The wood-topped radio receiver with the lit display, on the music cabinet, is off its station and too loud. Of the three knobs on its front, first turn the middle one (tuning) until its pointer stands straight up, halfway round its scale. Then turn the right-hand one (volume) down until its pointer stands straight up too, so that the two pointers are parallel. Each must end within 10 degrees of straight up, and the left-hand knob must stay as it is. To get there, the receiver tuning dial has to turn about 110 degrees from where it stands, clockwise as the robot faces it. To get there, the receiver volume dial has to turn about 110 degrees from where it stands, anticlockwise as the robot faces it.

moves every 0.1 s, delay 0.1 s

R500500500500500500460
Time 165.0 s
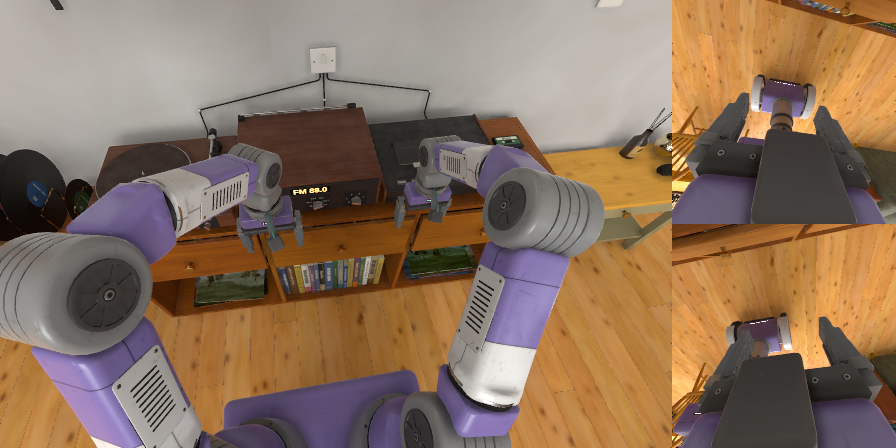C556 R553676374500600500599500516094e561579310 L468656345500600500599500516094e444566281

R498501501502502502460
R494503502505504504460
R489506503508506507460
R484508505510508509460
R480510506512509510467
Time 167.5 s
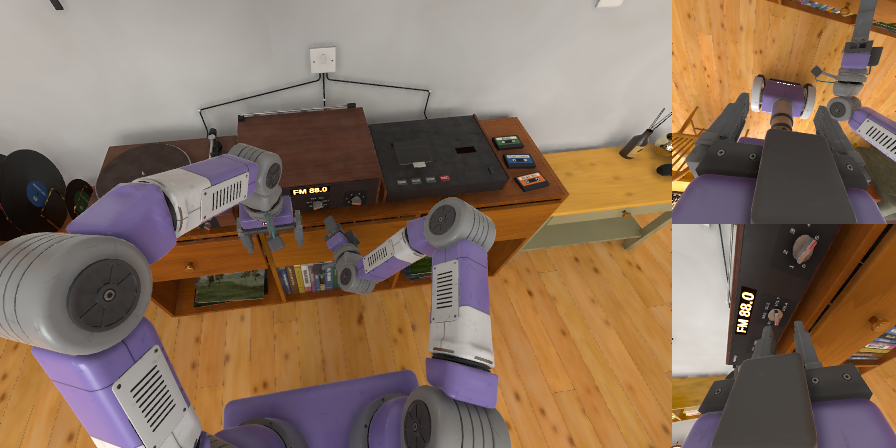C556 R496705393473526593554584492030e557626335 L468656345500600500599500516094e444566281

R483507509512509511500
R487506508511508510500
R491504507510507509500
R494502505507505506500
R497501503503502503500
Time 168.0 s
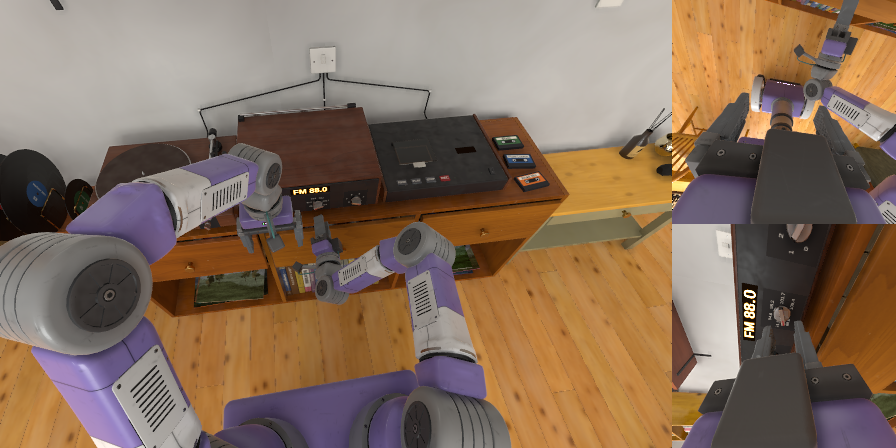C556 R489708398485502599536593503030e546648336 L468656345500600500599500516094e444566281

R499500502501501501500
hold
hold
R500500501
R499500507
R498499514
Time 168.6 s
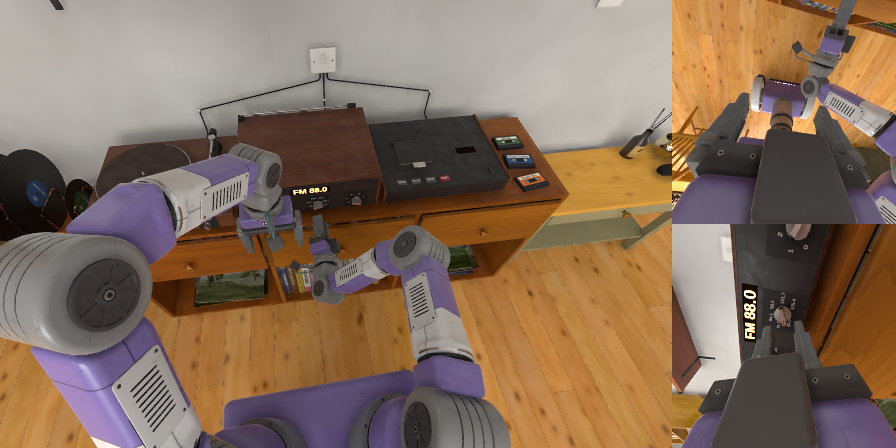C556 R488709399487500599534594504030e544651336 L468656345500600500599500516094e444566281

R497499520
R497500522500500501500
R498500519
R498500514500499500470
R499500508
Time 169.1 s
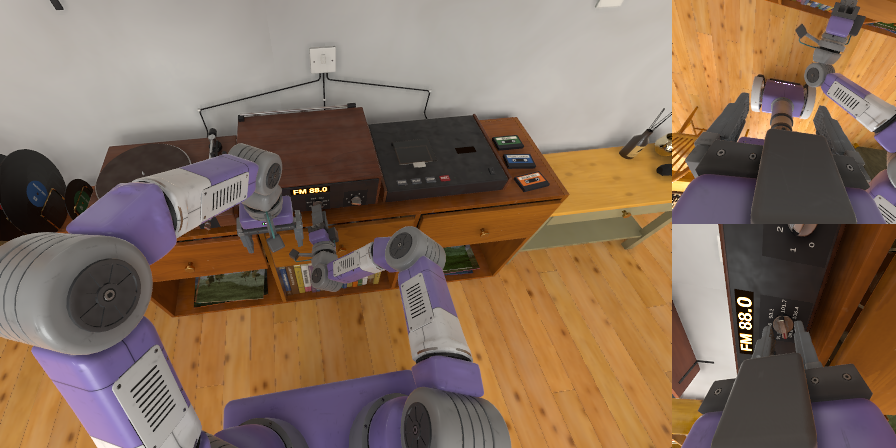C556 R487708409487500599534594505030e542652336 L468656345500600500599500516094e444566281

R499500504
hold
hold
hold
R501501500
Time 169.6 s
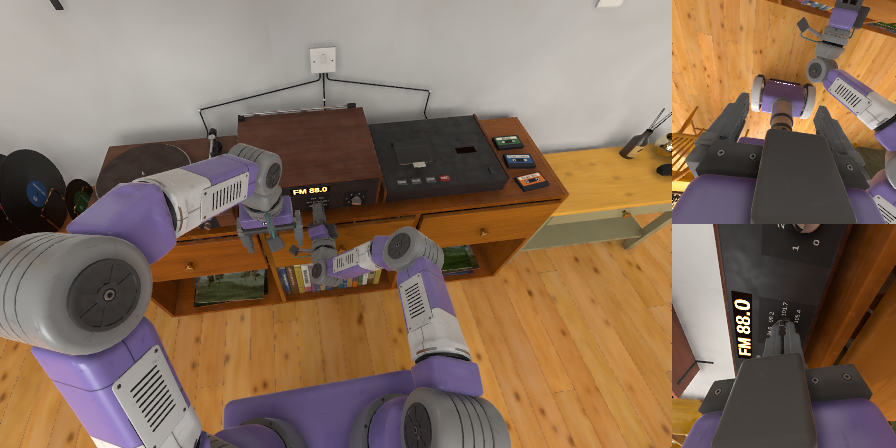C556 R486708411486500599534594505008e541652336 L468656345500600500599500516094e444566281

hold
hold
R501501500498500512500
R501501500496500525500
R501501500495500537500
R501501500494500545500
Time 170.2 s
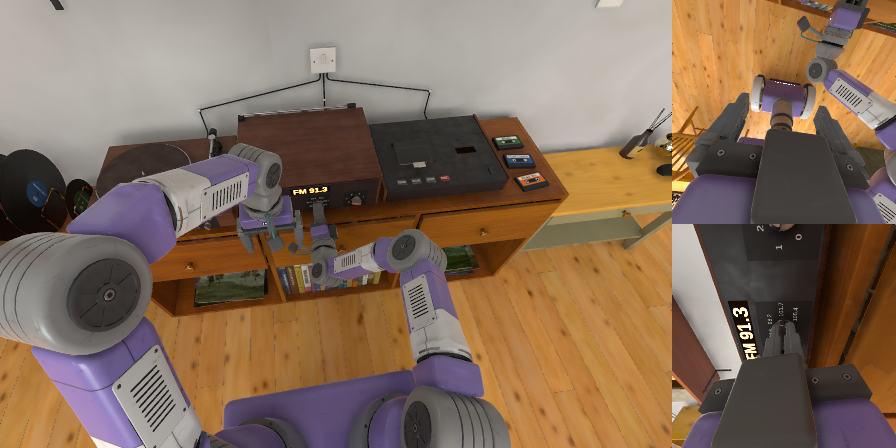C556 R486708411486500599509600502008e543654336 L468656345500600500599500516094e444566281

R501501500493500550500
R501502500493500551500
R501502500493500551500
R500502500493500551500
R500502500493500551500
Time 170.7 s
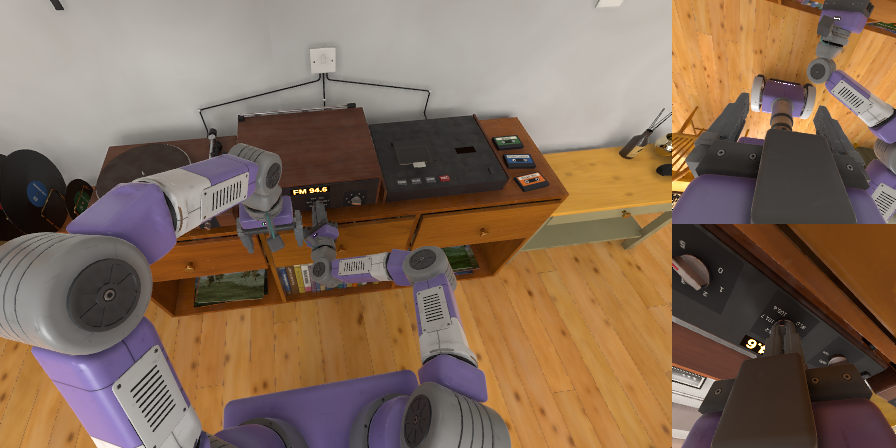C556 R487708411487500599426566490008e552665332 L468656345500600500599500516094e444566281

R500502500493500549500
R500502500494500539500
R500502500496500527522
R500502500498500514500
R500502500499500505500
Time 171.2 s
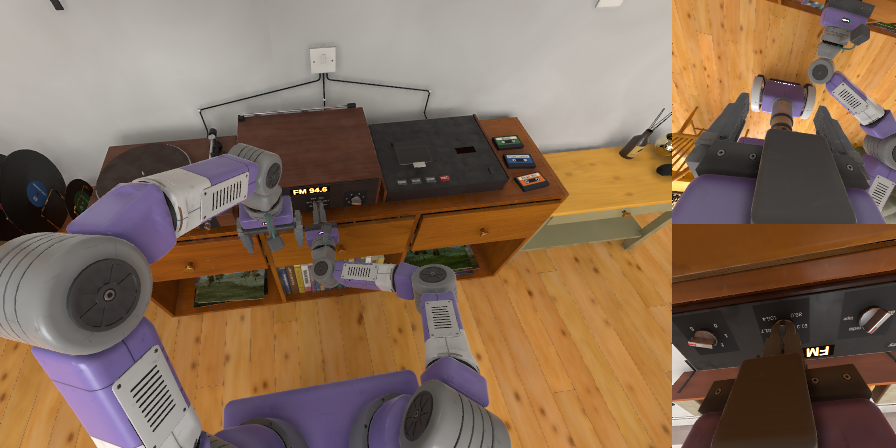C556 R487708411487500599401502487008e556675326 L468656345500600500599500516094e444566281

hold
hold
hold
hold
hold
R501500496501500495500
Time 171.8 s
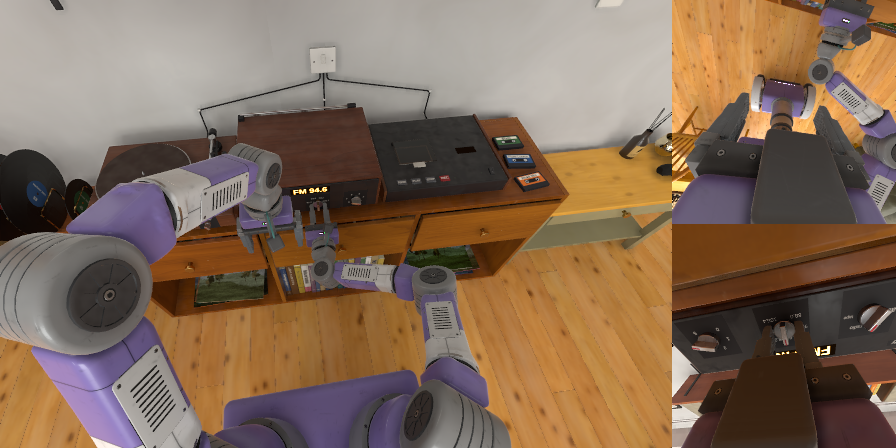C556 R487708411487500599401500487030e556676326 L468656345500600500599500516094e444566281

R503500491501500490500
R508500488502500486500
R513500488503500483500
R517500490503500481500
R519500493502500481500
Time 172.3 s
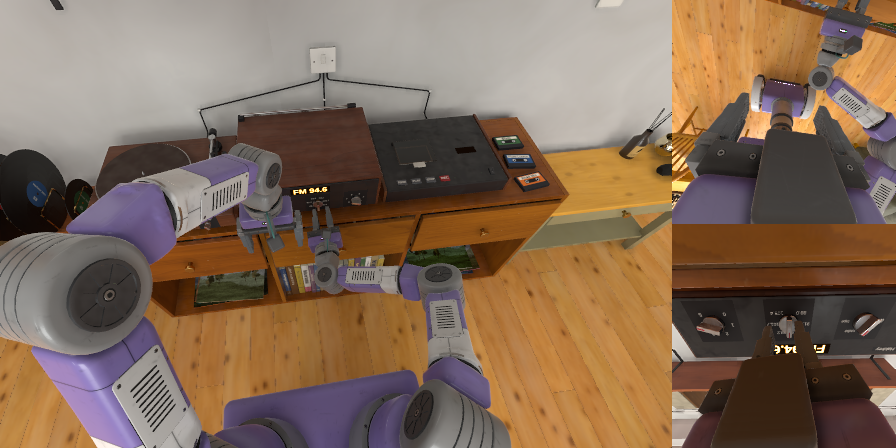C556 R490708406487500599403520487030e560674326 L468656345500600500599500516094e444566281

R521500496502500481500
R522500498502500481500
R521499501503500481500
R521499503503500481500
R521500504502500481500
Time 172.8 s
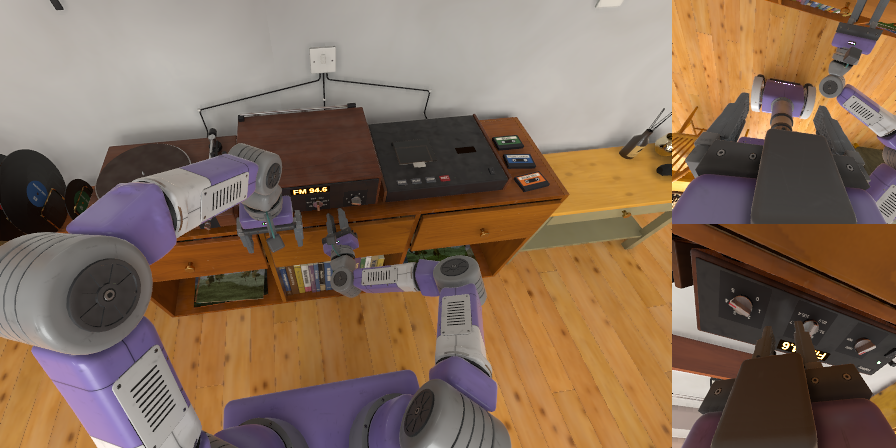C556 R501708404487500599417554489030e568666327 L468656345500600500599500516094e444566281

R522500506502500482500
R521500508503500482500
R519500511503500481500
R515500513502500481500
R512500514502501482500
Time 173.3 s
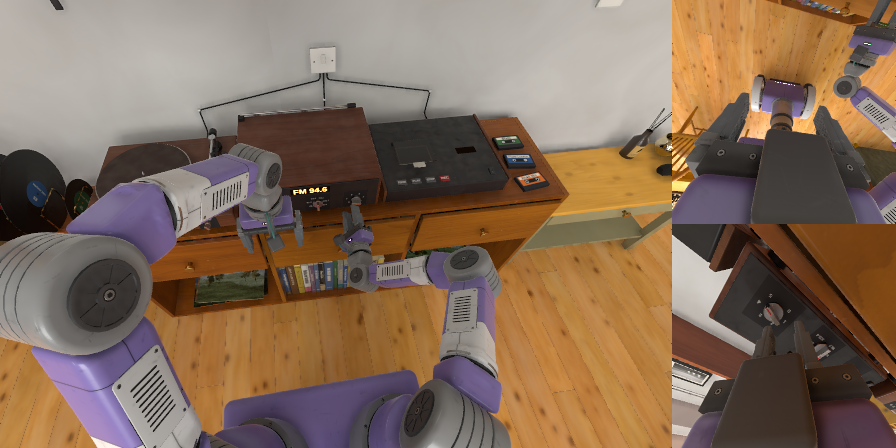C556 R513708408486500599442581492030e572658328 L468656345500600500599500516094e444566281

R507499513502500484500
R503500511502500487470
R501500508501500492500
R500501504
R500500501500500499500
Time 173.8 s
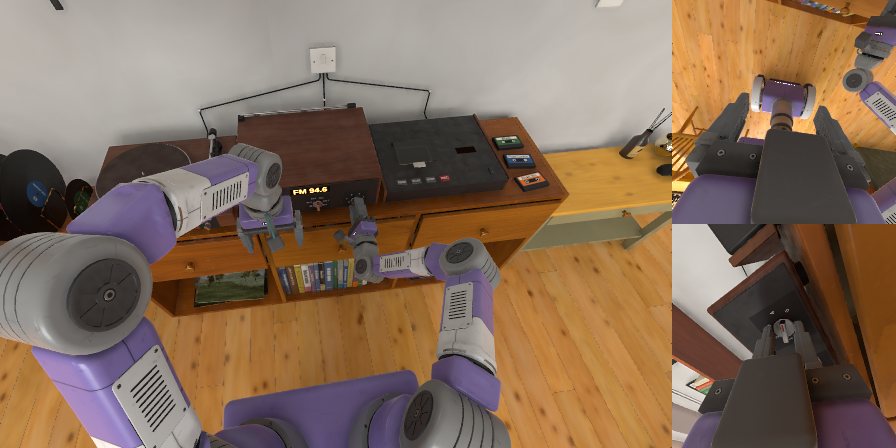C556 R516708415486500599465594496023e569654330 L468656345500600500599500516094e444566281

R500500500
hold
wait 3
R500500500501500489500
R500500500503500475500
R500500500505500463500
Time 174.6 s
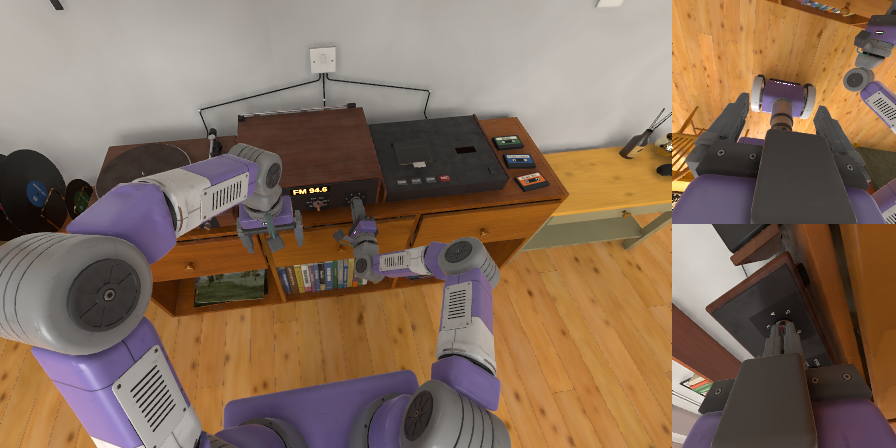C556 R517708415487500599472596496008e569653331 L468656345500600500599500516094e444566281

R500500500506500455500
R500500500507500451500
R500500500507500450500
R500500500507500450500
R500501500507500450500
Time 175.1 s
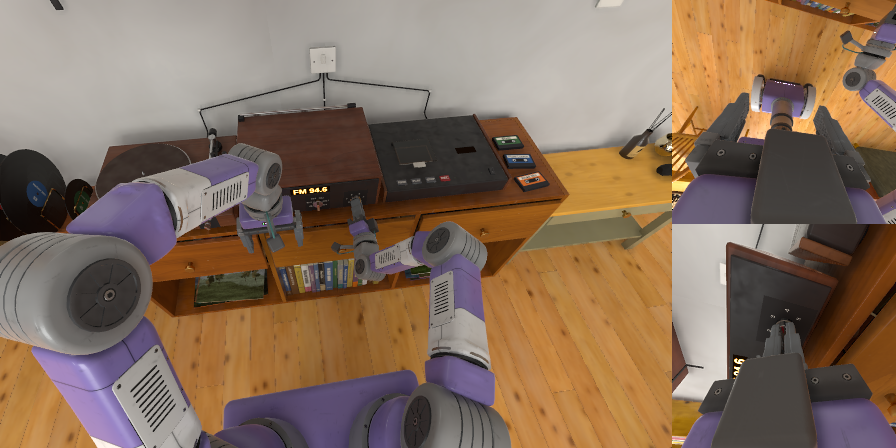C556 R517708415486500599553585507008e559645335 L468656345500600500599500516094e444566281

R500501500507500450500e470488505
R500501500506500452500
R500501500505501462500
R500501500504501474522
R500501500502500487500
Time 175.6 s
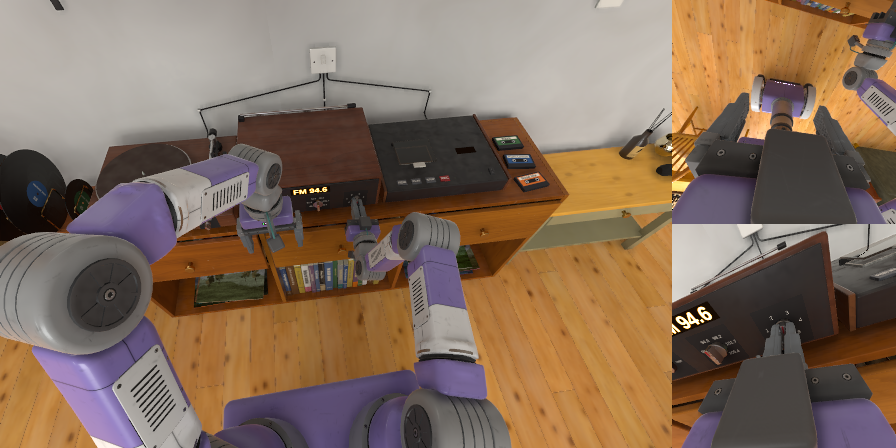C556 R517708415486500599598512514008e545638337 L468656345500600500599500516094e444566281

R500501500501500496500
hold
hold
hold
hold
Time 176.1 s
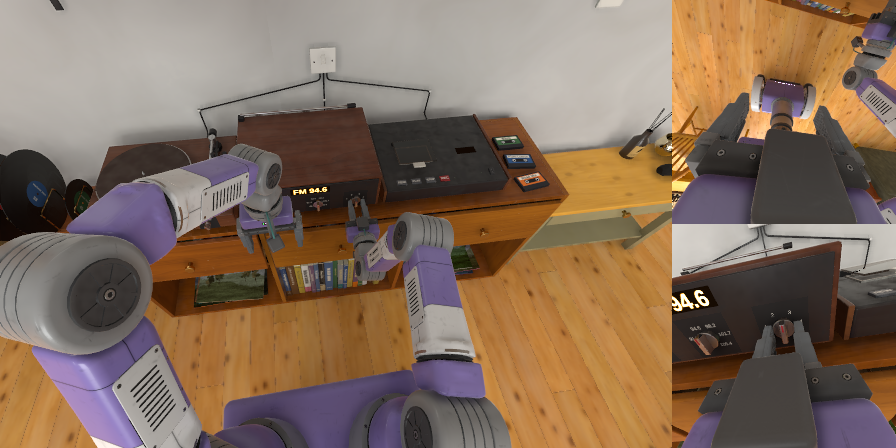C556 R517708415486500599599499514030e542638337 L468656345500600500599500516094e444566281

hold
R501500493500500500540
R502500485500500500540
R503499475500500500540
R504499468500500500536
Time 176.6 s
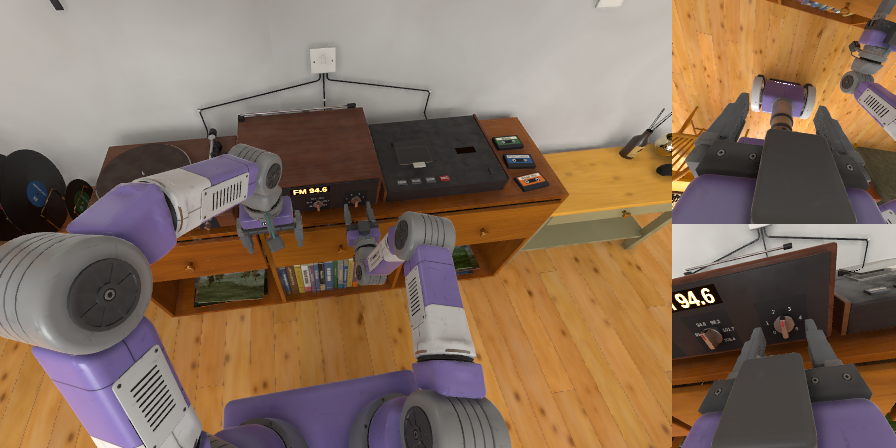C556 R517708410486500599599500514066e543637337 L468656345500600500599500516094e444566281

R505500465
R505500466
R504500474
R502500484
R501501493
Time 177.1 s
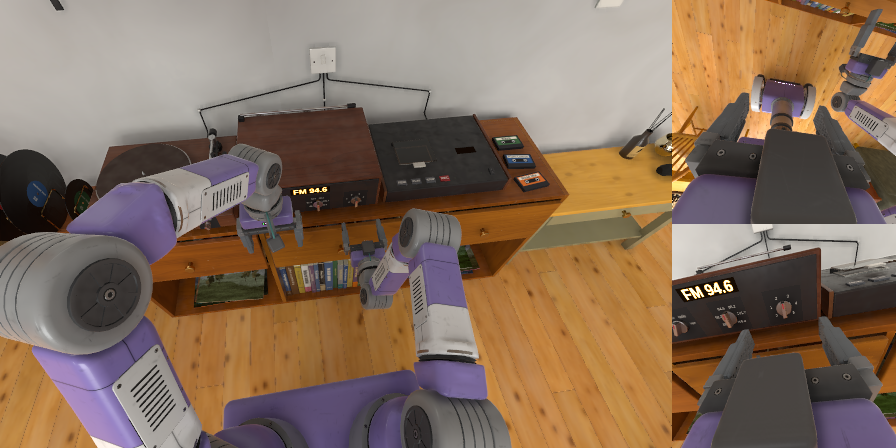C556 R519708394486500599599500514094e545635337 L468656345500600500599500516094e444566281

hold
hold
hold
hold
hold
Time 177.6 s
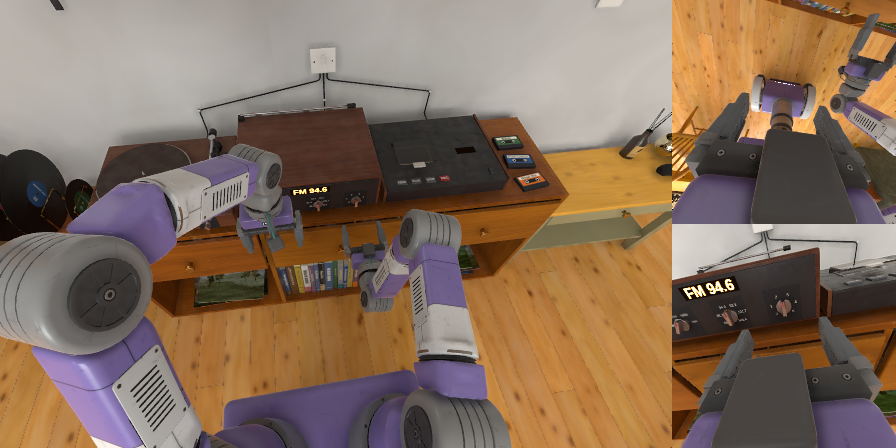C556 R520708393486500599599500514094e545635337 L468656345500600500599500516094e444566281

hold
hold
hold
hold
hold
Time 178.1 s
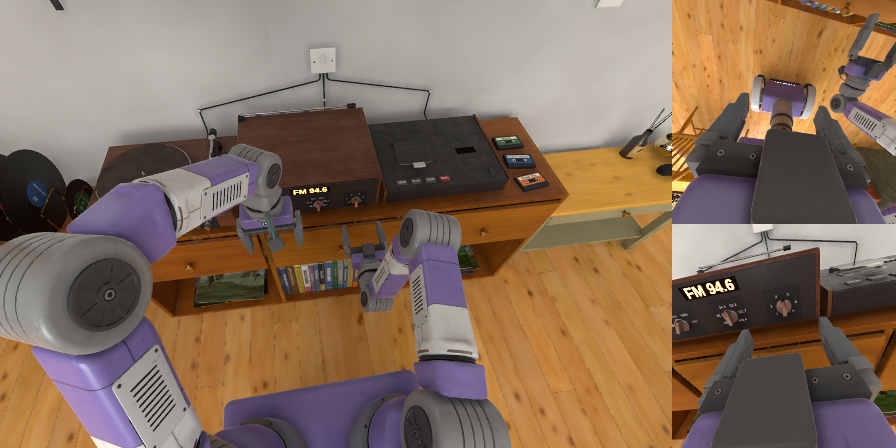C556 R520708393486500599599500514094e545635337 L468656345500600500599500516094e444566281

done
